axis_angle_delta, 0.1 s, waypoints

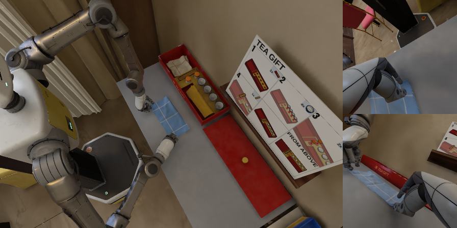R 506 -227 31, 47 35 -81, 77 29 57, 6, tips 16 35 134, 17 66 135, 7 47 80, -11 44 71. L 499 9 31, 57 -11 -81, 77 42 48, 6, tips 16 -35 134, 17 -66 135, 7 -47 80, -11 -43 71. Base. Camera 405 -563 1169, 14 37 -92, 87 -48 -6

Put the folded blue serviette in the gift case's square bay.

right position: -0.6 -0.7 1.6; rotation: -0.21 0.48 0.85 6.6; gripper: 0.7; thumb: 0.0 0.0 0.0; index: 0.0 0.0 0.0; middle: 0.0 0.0 0.0; ring: 0.0 -0.1 0.0
left position: -0.6 0.6 1.6; rotation: -0.49 0.74 0.46 8.1; gripper: 0.6; thumb: 0.0 0.1 0.0; index: 0.0 0.0 0.0; middle: 0.0 0.0 0.0; ring: 0.0 0.0 0.0
base: 0.0 0.0 0.0
